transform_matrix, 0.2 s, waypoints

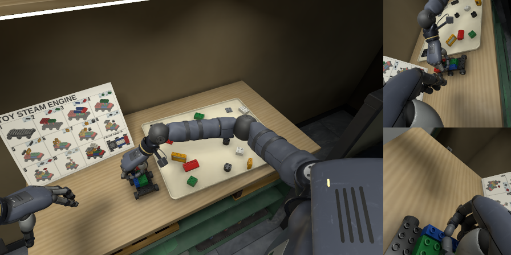R 624 -151 53, 6 4 -100, 64 76 6, 0, tips 17 38 107, 19 53 108, 7 44 67, -10 42 59, -22 40 54. L 614 131 254, 0 0 -100, 8 100 0, 96, tips 15 12 123, 21 -106 124, 4 -106 125, -13 -107 122, -28 -104 102. Base. Camera 216 192 818, 32 -63 -71, -89 -46 2
right matrix: -0.763 0.644 0.056 0.624 0.646 0.762 0.036 -0.151 -0.020 0.064 -0.998 0.053; gripper: 0.000; thumb: 0.017 0.038 0.107; index: 0.019 0.053 0.108; middle: 0.007 0.044 0.067; ring: -0.010 0.042 0.059; little: -0.022 0.040 0.054
left matrix: -0.997 0.081 -0.001 0.614 0.081 0.997 -0.003 0.131 0.001 -0.003 -1.000 0.254; gripper: 0.096; thumb: 0.015 0.012 0.123; index: 0.021 -0.106 0.124; middle: 0.004 -0.106 0.125; ring: -0.013 -0.107 0.122; little: -0.028 -0.104 0.102
base: 0.000 0.000 0.000

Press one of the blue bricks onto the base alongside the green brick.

right matrix: -0.763 0.644 0.056 0.624 0.646 0.762 0.036 -0.151 -0.019 0.064 -0.998 0.050; thumb: 0.018 0.041 0.105; index: 0.019 0.051 0.107; middle: 0.007 0.044 0.068; little: -0.021 0.041 0.054
